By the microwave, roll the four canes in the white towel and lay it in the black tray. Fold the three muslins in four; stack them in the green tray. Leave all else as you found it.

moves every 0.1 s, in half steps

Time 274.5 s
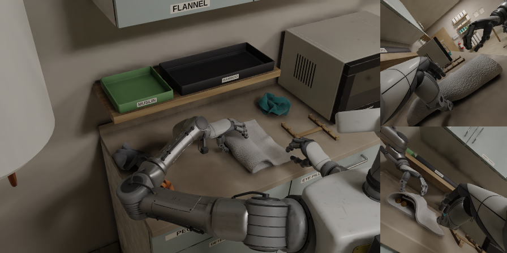C537 R591731514461561569469421553016t516534634i525566635m507566635r489567632e698753451 L542735536548584524425554462073t511493634i525405636m507405636r489404632e463702436

L512498502498500508500t500502500i500498500m500498500r500498500
L516500503497500510500t499505500i500495500m500495500r500495500
L515500505494500511500t500503500i500497500m500498500r500497500
L515500505494500513500t499505500i500495500m500495500r500494500
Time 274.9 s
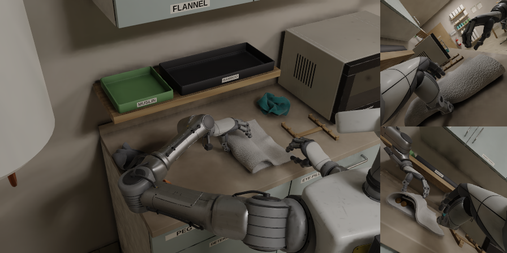C537 R591731514461561569469421553016t516534634i525566635m507566635r489567632e698754451 L545736537543588522422548460081t511498634i525400636m507400636r489400632e464699440

L515502505493500515500t500503500m500497500r500497500
L515502505493500515500t499505500i500495500m500494500r500495500e510466528
L513502504493500515500t499507500i500493500m500493500r500493500e512468529
L511504504493500515500t499509499i500491499m500490500r500490499
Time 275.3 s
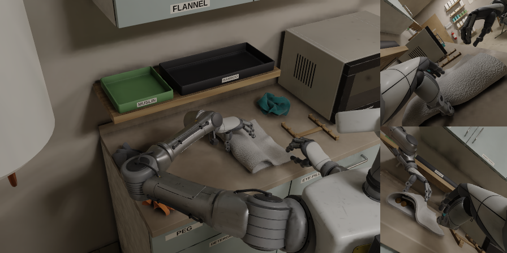C537 R591731514461561569469421553016t516534634i525566635m507566635r489567632e698754451 L547737538533593516417536458097t509506634i525392636m507393636r489392632e466692445

L510506501493500515500t500502499i500498499m500498499r500498499
L510508501493500515500t500502499i500498499m500497499r500497500
L508510501493500517500t499504498i500495498m500495498r500496499
L508510502495500517500t499508497i500493497m500492498r500493498
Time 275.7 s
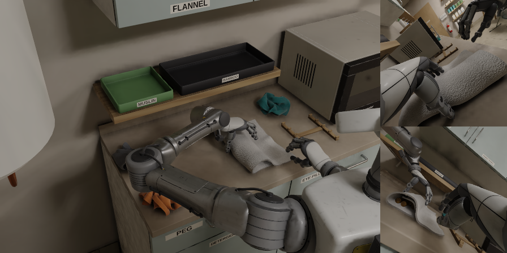C537 R591731514461561569469421553016t516534634i525566635m507566635r489567632e698754451 L548740539522597511413525456104t509510632i525387634m507387634r488386631e468689450

L506508502495500515500t500500501i500501501m500501501r500502500
L506508500493500515500t500500501i500501501m500501501r500501500
L504510499493500515500t500499500i501500500m499500500r500499500
L504508501493498515500t500501499i500499499m500498499r500497500
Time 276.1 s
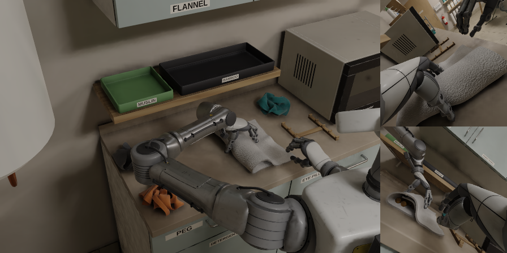C537 R591731514461561569469421553016t516534634i525566635m507566635r489567632e698754451 L549742539513599507412515456104t509512632i525387635m507386635r489386630e471686454

L503508499493498515500t500499500i500499500m500499500r500499500
L504504499494500513500m500501501
L503502499497500510500t497514494i500502500m500502500r500504501
L503500499499500504500t497507497i500508502m500504500r500507501
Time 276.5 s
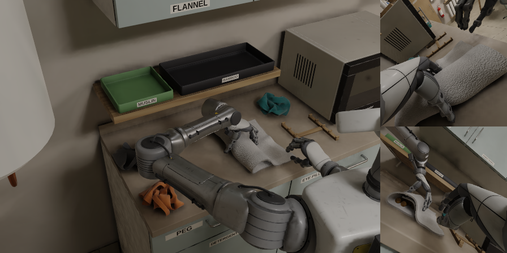C537 R591731514461561569469421553016t516534634i525566635m507566635r489567632e698754451 L549743539504600502411505454104t508518630i525389635m507387635r489387631e474684457

Lt497498500i499512503m500506500
Lt498491503i500510503m500505501r500505500
Lt499510495i500497499m500501501r500498500
Lt499510495
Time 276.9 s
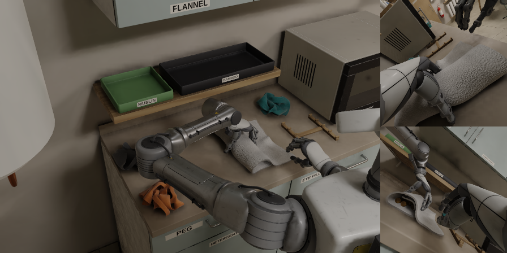C537 R591731514461561569469421553016t516534634i525566635m507566635r489567632e698754451 L549743539504600502411505455104t508520629i524395637m506391635r489391631e474684457

L501500498t499505496
Lt501494502
Lt501494503
Lt500497502
